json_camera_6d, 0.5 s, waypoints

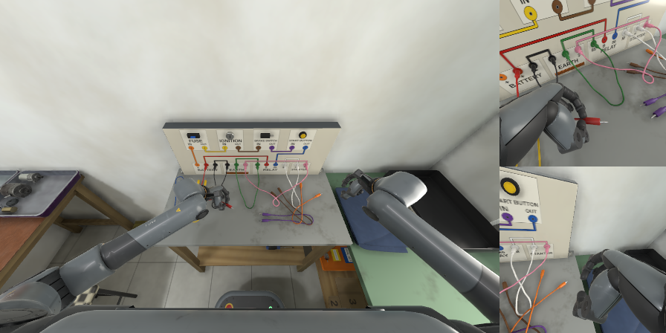R 351 90 627, -35 52 78, 56 -55 62, 11, tips 18 27 107, 26 65 109, 6 44 75, -13 40 67. L -103 165 717, 38 77 51, -9 58 -81, 0, tips 16 -37 107, 24 -53 109, 6 -44 64, -13 -41 58. Base. Head 0 49. Camera 699, 0 -66 -75
{"right": {"position": [0.351, 0.090, 0.627], "rotation": [-0.749, -0.655, 0.105, 0.564, -0.546, 0.619], "gripper": 0.011, "thumb": [0.018, 0.027, 0.107], "index": [0.026, 0.065, 0.109], "middle": [0.006, 0.044, 0.075], "ring": [-0.013, 0.040, 0.067]}, "left": {"position": [-0.103, 0.165, 0.717], "rotation": [0.922, -0.258, -0.289, -0.091, 0.582, -0.808], "gripper": 0.000, "thumb": [0.016, -0.037, 0.107], "index": [0.024, -0.053, 0.109], "middle": [0.006, -0.044, 0.064], "ring": [-0.013, -0.041, 0.058]}, "base": [0.000, 0.000, 0.000], "head": [0.002, 0.850]}

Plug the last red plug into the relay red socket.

{"right": {"position": [0.352, 0.090, 0.628], "rotation": [-0.748, -0.655, 0.105, 0.564, -0.546, 0.620], "gripper": 0.012, "thumb": [0.018, 0.027, 0.107], "index": [0.025, 0.065, 0.108], "middle": [0.006, 0.044, 0.076], "ring": [-0.013, 0.040, 0.066]}, "left": {"position": [-0.051, 0.122, 0.706], "rotation": [0.770, -0.613, 0.176, 0.396, 0.243, -0.886], "gripper": 0.000, "thumb": [0.018, -0.046, 0.103], "index": [0.023, -0.044, 0.104], "middle": [0.006, -0.044, 0.065], "ring": [-0.013, -0.042, 0.057]}, "base": [0.000, 0.000, -0.002], "head": [0.004, 0.851]}
